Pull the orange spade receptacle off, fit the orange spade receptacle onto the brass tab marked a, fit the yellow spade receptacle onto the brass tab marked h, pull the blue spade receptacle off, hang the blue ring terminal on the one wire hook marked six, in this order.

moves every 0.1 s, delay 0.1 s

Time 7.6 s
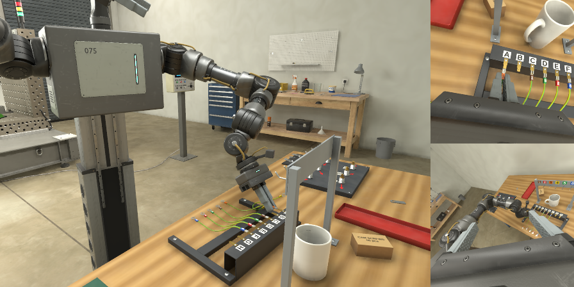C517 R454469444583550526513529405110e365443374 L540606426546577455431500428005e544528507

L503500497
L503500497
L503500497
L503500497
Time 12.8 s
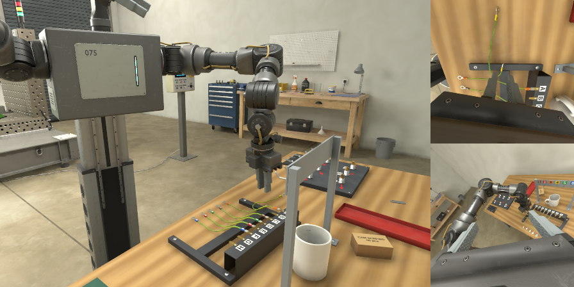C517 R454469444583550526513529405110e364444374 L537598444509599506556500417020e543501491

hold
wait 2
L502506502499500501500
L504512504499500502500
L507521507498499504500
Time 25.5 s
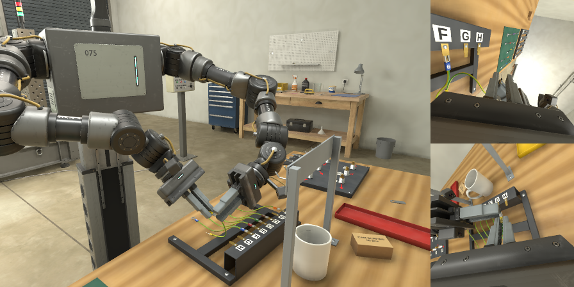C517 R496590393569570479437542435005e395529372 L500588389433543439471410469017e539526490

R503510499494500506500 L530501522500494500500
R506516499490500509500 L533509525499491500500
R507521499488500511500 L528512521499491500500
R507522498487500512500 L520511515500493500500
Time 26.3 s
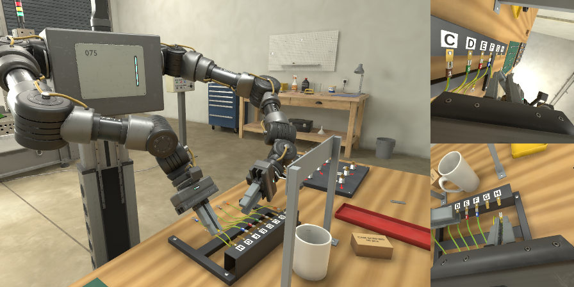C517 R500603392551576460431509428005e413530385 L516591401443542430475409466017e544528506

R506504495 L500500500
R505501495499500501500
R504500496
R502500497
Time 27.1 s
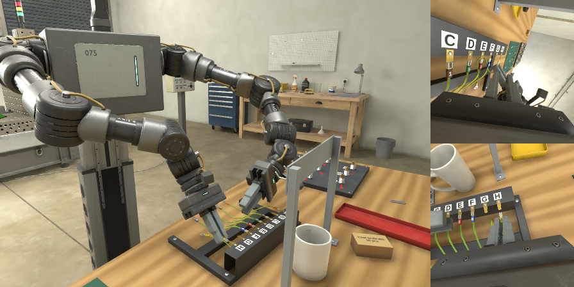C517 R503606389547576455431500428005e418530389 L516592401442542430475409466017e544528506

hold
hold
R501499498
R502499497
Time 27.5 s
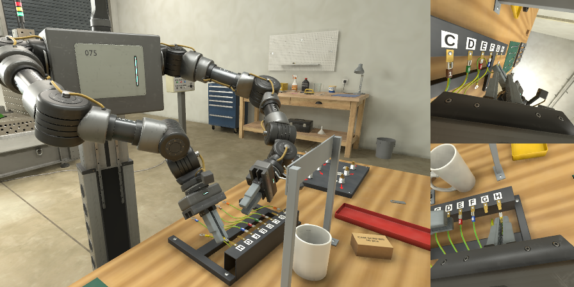C517 R503606389547576455431500428005e418530389 L516592401442542430475409466017e544528506

R502499496
R502499498
R502499497
R502500497
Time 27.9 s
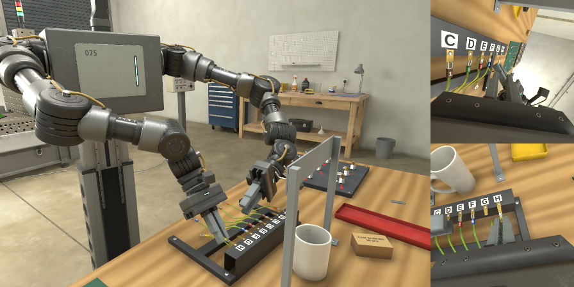C517 R504605388547577455431500428005e418530389 L516592401442542430475409466017e544528506

R503500497
R503500496
hold
hold
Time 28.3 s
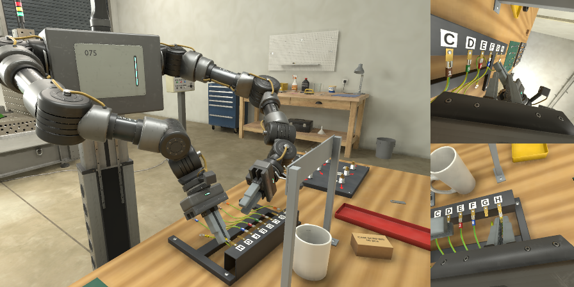C517 R504605388546577456431500428005e419529390 L516591401443542430475409466017e544528506

R504500495
R506500493499500499500
R508500491
R510500490498501498500
R511500488
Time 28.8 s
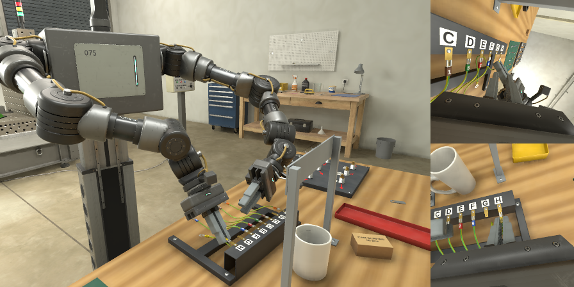C517 R504605387546577456431500428005e419529390 L515591402443542430475409466017e544528506

R512500488498501497500
R510499489
hold
R509499490498500498500
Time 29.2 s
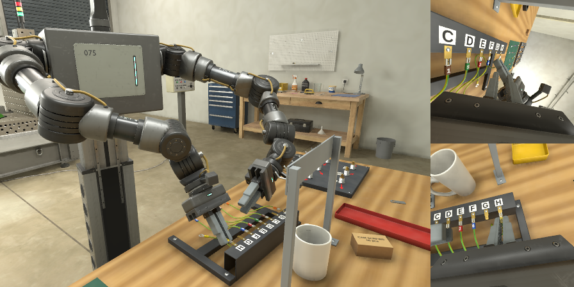C517 R505605387547576455431500428005e419529391 L515591402443542430475409466017e544528506

hold
hold
R507499493499501498500
R504499496499501499500
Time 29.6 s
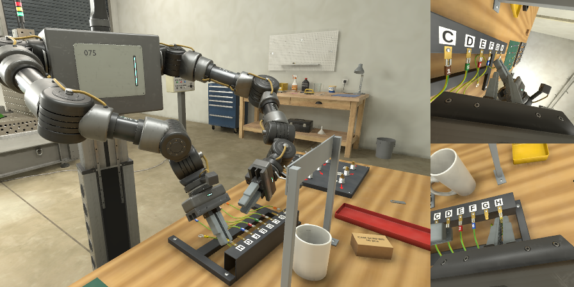C517 R505605387547576455431500428005e419529390 L515591402443542430475409466017e544528506

R501499499
R498499501500500500500
R498499502
hold
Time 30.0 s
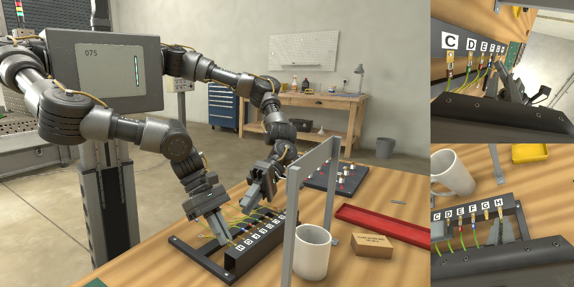C517 R505605387546577455431500428005e419529390 L516592401442542430475409466017e544528506

hold
R500499500500500500513 L502495504
R501499499 L506490509500499500500
L513482516500497501500
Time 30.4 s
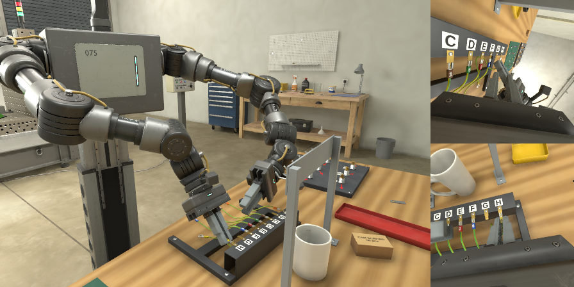C517 R505605387546577455431500428005e419529390 L516591401442542430475410466017e544528506

R500499500 L518478521501494504500
R500494501 L520481519503484511500
R500488501 L517488515506474518500
R504481505 L515494513507468522500
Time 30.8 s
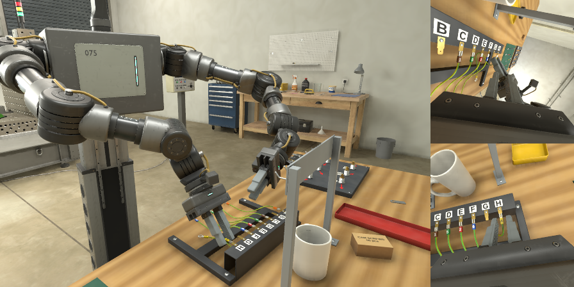C517 R505604386546577455431500428018e419529390 L522584408448540425485409462017e547524518

R509480510 L515495512507466524500
R518486518 L515497513507465524500e497509533
R523496523 L516498513507465524500e497506527
R521505522 L517498514507465524500e497504522
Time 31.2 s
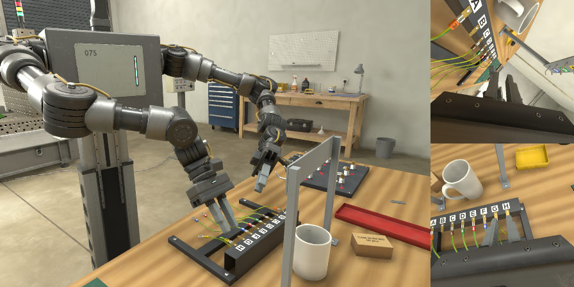C517 R509597390546577455431500428018e422526392 L528582413474536410532416457017e547529533

R516511517 L516499514507465524500e498503517
R508515509 L515499514508465523500
R503516504 L514500515508465523500
R500513500 L515499516508465523500
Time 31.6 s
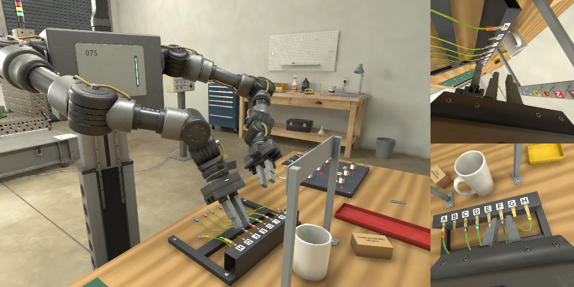C517 R516601397546577455431500428018e429528402 L535582419505542409574438476017e546530540

R500510500 L514501517508465523500
R500506500 L514501516508466523500
L512501516507467522500
L511501516507469521500
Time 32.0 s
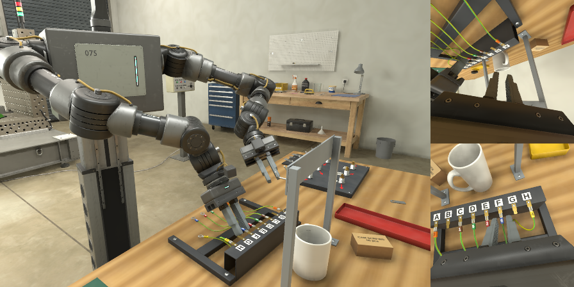C517 R516606397546577455431500428018e429530403 L541582427532558426594470517017e547528537

L510501516507469521500e506481463
L510500515507470520500
L510500515508473518500
L508501513507478515500
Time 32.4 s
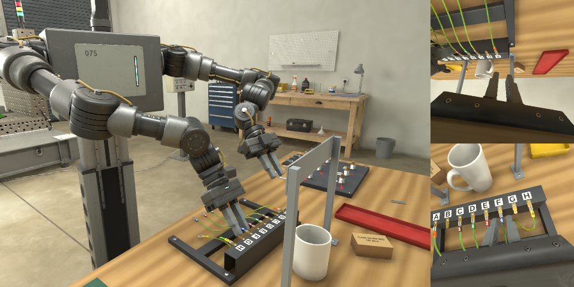C517 R516606397546577455431500428018e429530403 L544582432540572443587491549017e549523528

L506501510505484510500
L503501506504491506500
L501500502502496503500
hold
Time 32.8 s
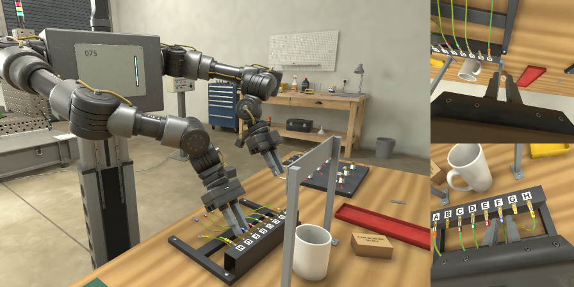C517 R516606397546577455431500428018e429530403 L547582437539581457574500568017e549519519

hold
R499499500500500500482
hold
hold
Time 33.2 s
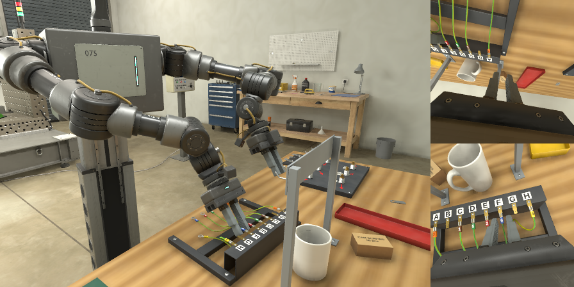C517 R516605397546577455431500428009e429530403 L547582436539582458573500568017e549519519

R500500500
hold
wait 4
R498500502
R496500504
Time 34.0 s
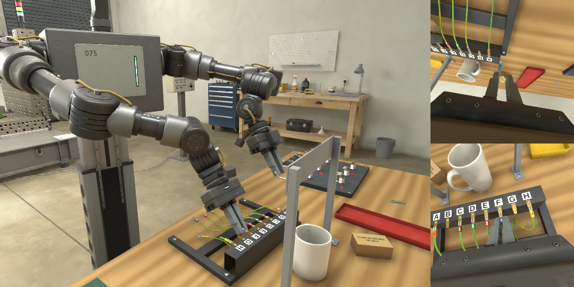C517 R516605397546576455431500428005e429530403 L547582436539582458573500568017e549519519

R493500507
R490500509
R488500512
R487501513
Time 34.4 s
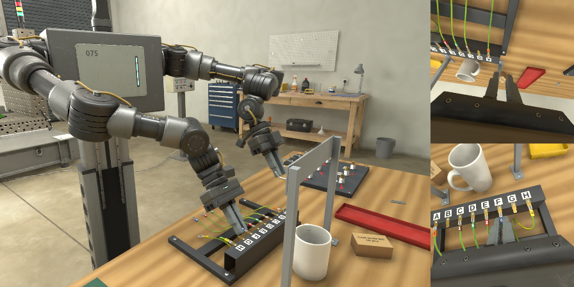C517 R515606398547576454430500428005e428530402 L547582436539582458573500568017e549519519

R490506510504499504500 L497498502
R497512502506500506500
R502517498507500507500
R505518495507500507500
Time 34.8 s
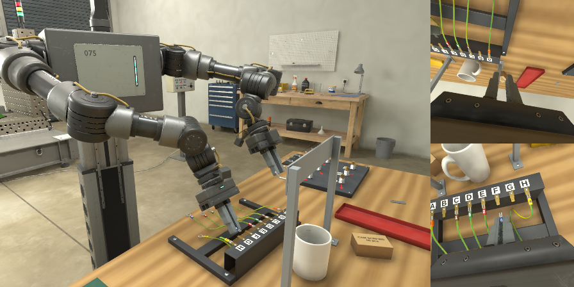C517 R512609401543581459431500428005e427532402 L546582437539582458573500568017e549519519

R506516494507500507500
R506513494506500506500
R506510495505500505500
R505508495504500504500
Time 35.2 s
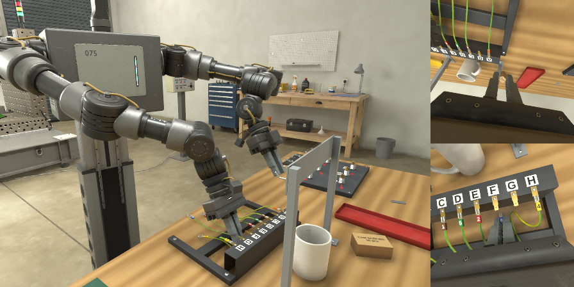C517 R514615399534588467431500428005e433532412 L546582437539582458573500568017e549519519

R503505497503500503500
hold
hold
hold
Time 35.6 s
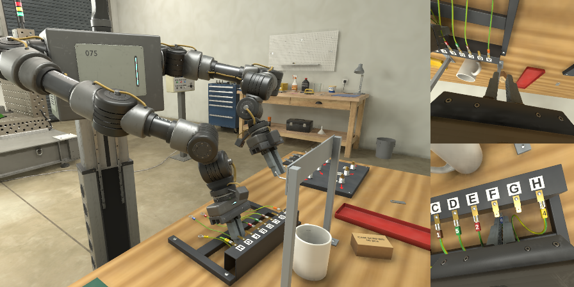C517 R515617398532590470431500428005e435532416 L547582436539582458573500568017e549519519

hold
R500500500500500500513 L499501500502503498500
L497502500504508497500
L492502500507515494500
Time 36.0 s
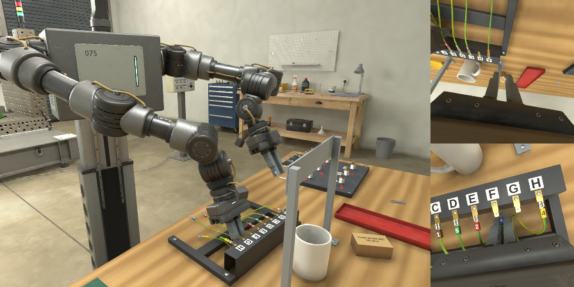C517 R515617398532590470431500428019e435532416 L546582436539582458576497564017e549519518

R499499500 L489503500509522492500e501493499
R498495502 L486504500511527490500e502488497
R496490504 L485505501512530489500e501490497
R492481507 L484506501513531488500
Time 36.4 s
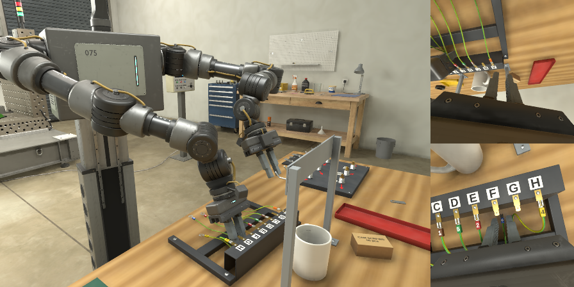C517 R515616398532590470431500428018e435531416 L542584436535583457590481539017e549516518

R487475507 L485506501513531488500
R481472502 L485506501513531488500
R474472493 L485505501513531488500
R465473480 L485505501512531487500
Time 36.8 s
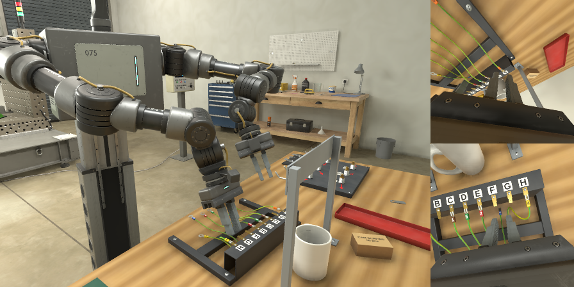C517 R508604400532590470431500428018e429527401 L535586437531586458591461487017e549516515

R457473470 L485505500512531487500
R452474464 L484506500512532487500
R452473463e460476453 L485505500511532487500e498496490
R452474464e462460456 L485506502511532487500
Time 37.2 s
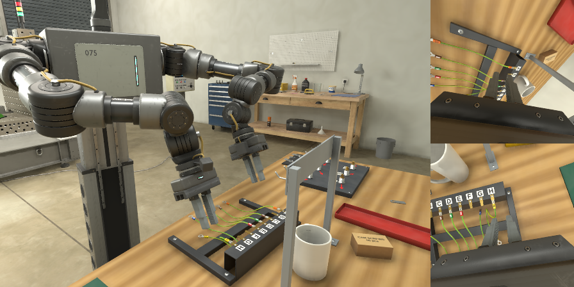C517 R493595389532590469431500428018e418524387 L530588437528587460572453449017e548516512

R453474466e463450461 L486505501511532488500
R458478471e464460469 L485505501511532488500e498491486
R465482475 L486505501511531488500e498490485
R476488482 L486505501510531487500e497494486
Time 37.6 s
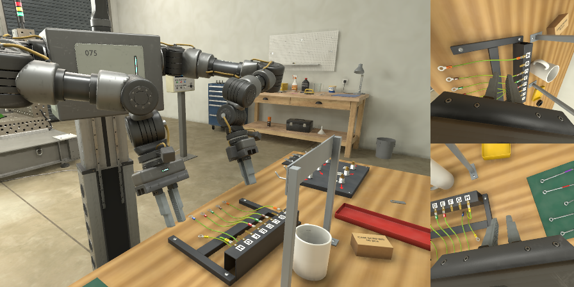C517 R476585376532590469431500428018e403508371 L524591437526588461533454418017e548514508

R485492488 L486506501510532487500e497499488
R493496495 L487505501510532487500e496500487
L487505502510532487500e496499486
L486505502510532487500e496493483
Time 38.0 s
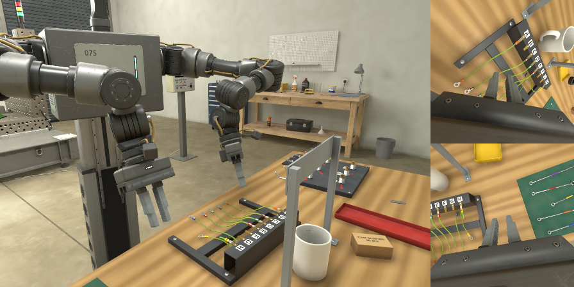C517 R470583372532590470431500428018e396505367 L518593438525589463481467408017e546512501

L485505501510532487500e495489480
L486505500510531487500e494492480
L487505500509531487500e494498484
L487505501509532487500e492499484
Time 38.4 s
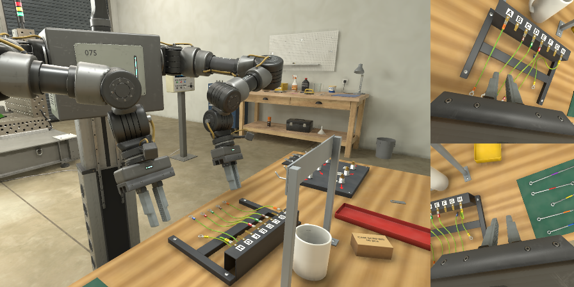C517 R470583371532590470431500428018e396505367 L513595438525590464442484420017e544509495

L487505502510532487500e492498482
L486505501510532487500e490491477
L486505501509531487500e488489476
L486505500509531487500
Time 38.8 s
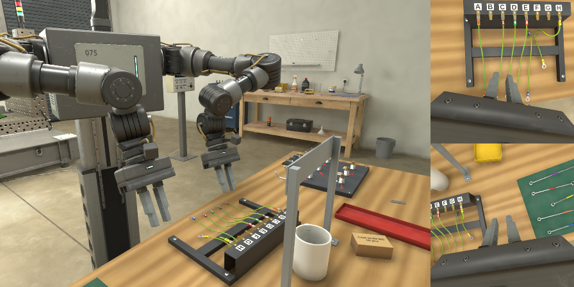C517 R470583372532590470431500428018e396505367 L508597438525590465412506452017e541508487

L486505500510532487500
L486506501510532487500
L487505502510532486500
L487505502509532486500
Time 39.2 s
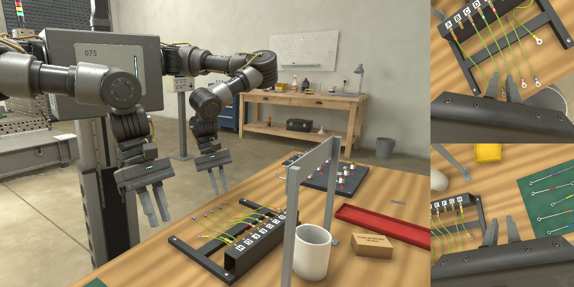C517 R470583372532590470431500428018e396505367 L502599439527590466404529502017e535507477

L486505500509532486500e482493474
L486505501510531486500e478490471
L487504500510531486500e476491473
L486505501510531486500
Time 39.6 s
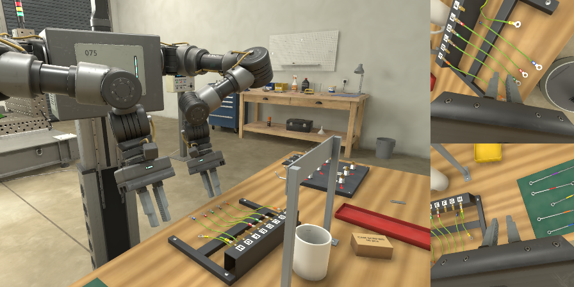C517 R470583372532590470431500428018e396505367 L497601439529589465422543546017e527505466

L487505501510531486500
L487505501510531485500
L487505500510531485500e468494472
L486505500510531485500e467494472
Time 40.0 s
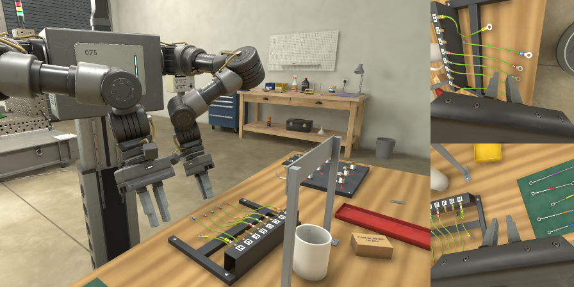C517 R470583372532590470431500428018e396505367 L492603439531588465454547575017e521506460

L487504500510531485500e469497477
L486504501511530485500e468501479
L487505501511530485500e460496477
L487505500511530484500e456497477
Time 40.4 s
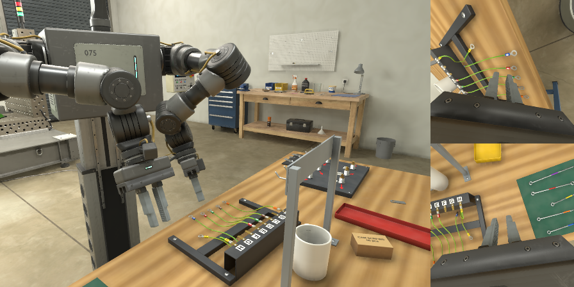C517 R470583372532590470431500428018e396505367 L486606439534586463505537593017e504504447

L488504500510530484500
L487503500510530484500
L487505501511530484500
L488505501510527485500
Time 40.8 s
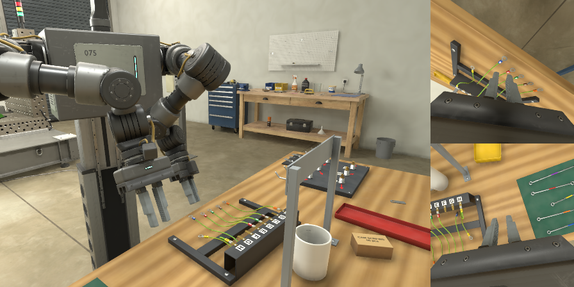C517 R470583372532590470431500428018e396505367 L481607439537584461550518585017e490506441

L489504501509524486500
L491503500506518489500
L494501500504512493500
hold
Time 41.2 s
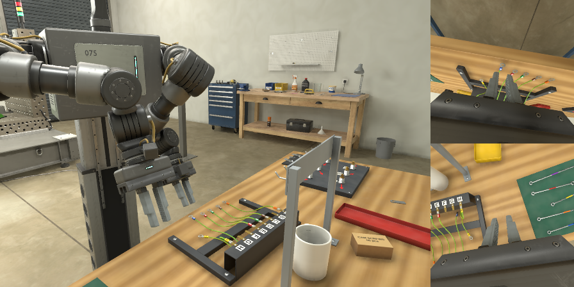C517 R470583372532590470431500428018e396505367 L477609439539582458572501569017e481509438

hold
L500501500500500500500
hold
hold
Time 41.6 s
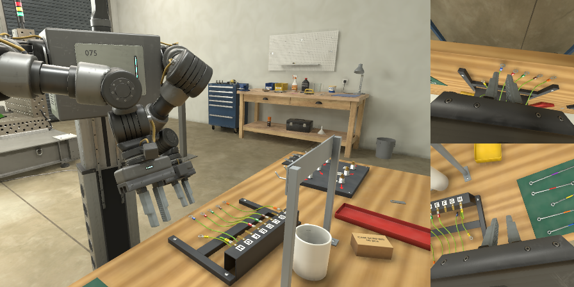C517 R470583372532590470431500428018e396505367 L477609439539582458573500568017e481509438

L500499500
hold
hold
hold
L502503497
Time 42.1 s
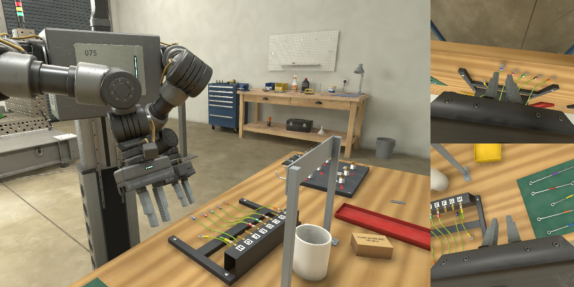C517 R470583372532590470431500428018e396505367 L477609439539582458573500568017e481509438

L505506494500501500500
L508510490500502500500
L511512488e531507511
L511512488500502500500e535512515
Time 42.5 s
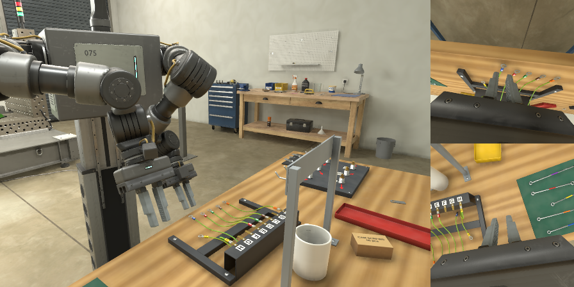C517 R470583372532590470431500428018e396505367 L479611437539582458574499567017e485510440

L510511490
L505510494
L503507495
L501506497500501501500e511506507
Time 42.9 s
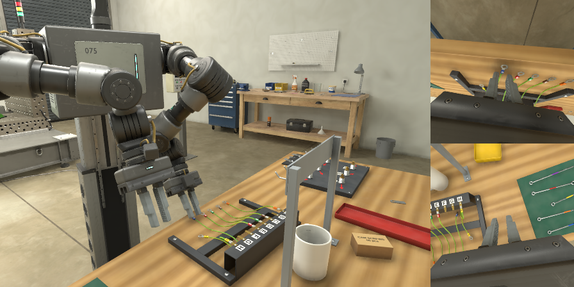C517 R470583372532590470431500428018e396505367 L483615433538582457575499566017e495514444

L502505498e512507508
L502504500e508506506
L502503500500500500503e503503502
Le502502501
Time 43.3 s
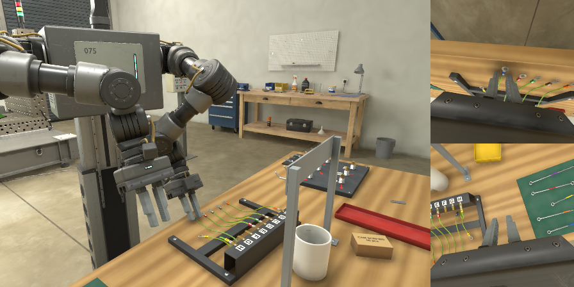C517 R470583372532590470431500428018e396505367 L483617432537582457576500565017e498516446

hold
hold
hold
hold
L501503499500500500481
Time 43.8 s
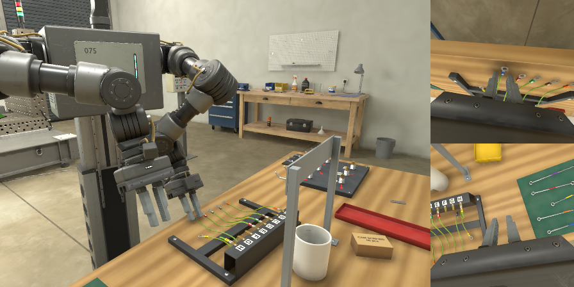C517 R470583372532590470431500428018e396505367 L483617432537582457576500565019e499516447

hold
L501503499
hold
hold
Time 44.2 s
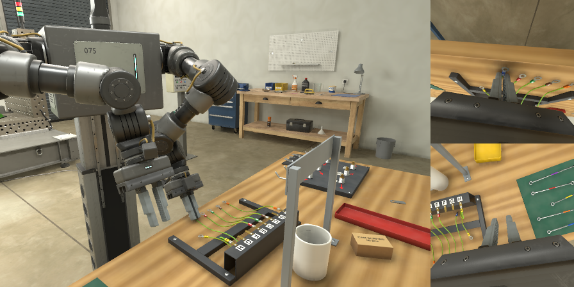C517 R470582372532590470431500428018e396505367 L483617432537582456576500565005e499516447

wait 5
L501500499
L501495499
L502487499499498501500
L502478498498495502500
L503469497495490505500
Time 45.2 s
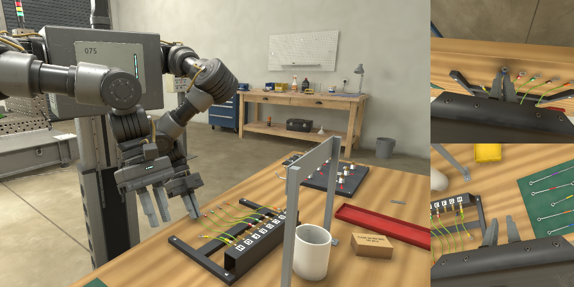C517 R470583371532590470431500428018e396505367 L484614432537582457575501566005e499512446

L505459494490483508500e498462494
L509450491487476512500e497446495
L511444488485473514500e497438498
L511445487485472515500e498436504
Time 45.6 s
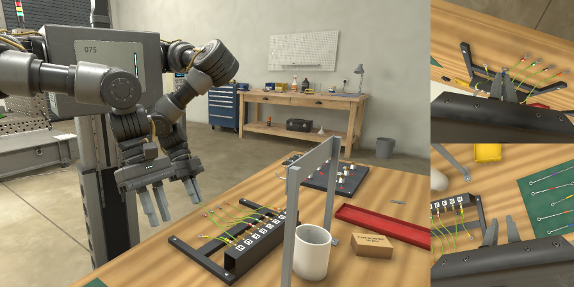C517 R470582372532590470431500428018e396504367 L486599429538581455559517579005e499499445

L512447486484472515500e503441510
L513451485484472515500e509449515
L514453484484471516500
L514456482484472516500
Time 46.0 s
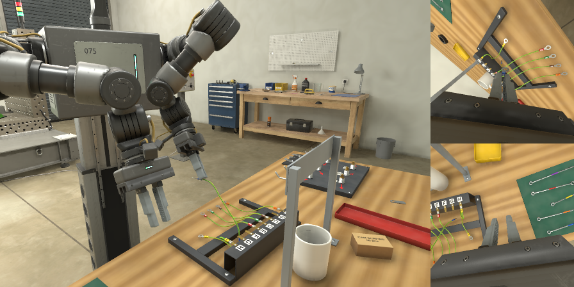C517 R470582372532590470431500428018e396505367 L491576423540578452514546587005e502471450

L514460481483472516500
L515463479483473516500
L516465478483473516500
L516468477483474517500
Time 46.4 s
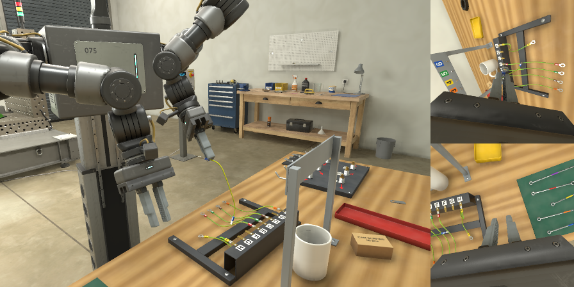C517 R470583372532590470431500428018e396505367 L497560415541576450470563571005e508460459

L517472476483474517500
L517475474482474517500
L517478473482474517500
L518481471482474518500
